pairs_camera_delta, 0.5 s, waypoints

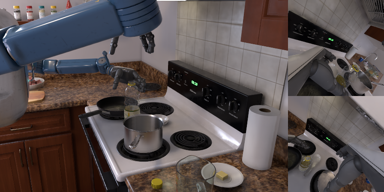R -59 -202 1156, 0 95 33, 93 -11 34, 136, tips 21 -15 175, 30 148 177, 6 149 178, -18 150 173, -40 147 146. L -80 -55 1468, 18 65 -74, -98 6 -18, 136, tips 22 14 176, 30 -146 178, 6 -147 178, -18 -148 173, -40 -145 147. Camera 615, 0 -94 -33

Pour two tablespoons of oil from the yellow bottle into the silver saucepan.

R: position x=+38 y=+48 z=-81 rotation rx=+0.2 ry=+0.0 rz=+0.1 thumb thumb_x=+0 thumb_y=+0 thumb_z=+0 | L: position x=+20 y=+55 z=-68 rotation rx=-2.9 ry=+0.4 rz=-0.6 grip=-23 thumb thumb_x=+0 thumb_y=-15 thumb_z=+1 index index_x=+0 index_y=+11 index_z=+1 middle middle_x=+0 middle_y=+14 middle_z=+0 ring ring_x=+0 ring_y=+14 ring_z=+0 little little_x=+0 little_y=+9 little_z=+5
